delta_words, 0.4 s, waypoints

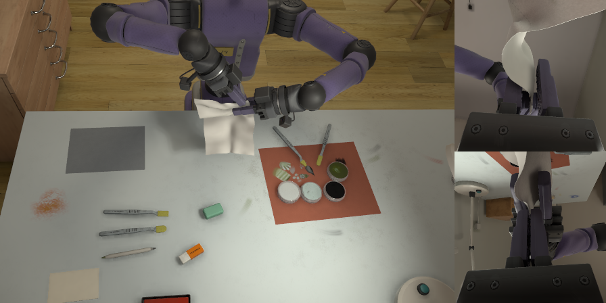R 97 709 619, 65 75 -13, 13 7 99, 1. L 95 743 621, -90 42 9, -10 0 -100, 13. Camera 958, 8 83 55, 100 -9 0

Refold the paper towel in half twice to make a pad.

R right 0 close 1 L right 1 near 4 tipaway 0 close 10
